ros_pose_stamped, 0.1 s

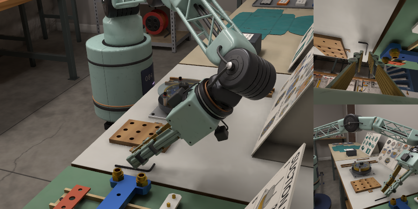R 512 -823 864, -73 -3 -68, 5 -100 -1, 21. Base. Camera 934 -1581 1413, -39 81 -43, 91 41 -6
pose: {position: {x: 0.5116, y: -0.8230, z: 0.8641}, orientation: {x: 0.916, y: 0.025, z: -0.400, w: 0.007}}
gripper: {position: 0.0205}
base: {forward: 0.0000, left: 0.0000, turn_left: 0.000}

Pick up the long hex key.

pose: {position: {x: 0.5116, y: -0.8232, z: 0.8629}, orientation: {x: 0.916, y: 0.025, z: -0.401, w: 0.009}}
base: {forward: 0.0000, left: 0.0001, turn_left: 0.000}
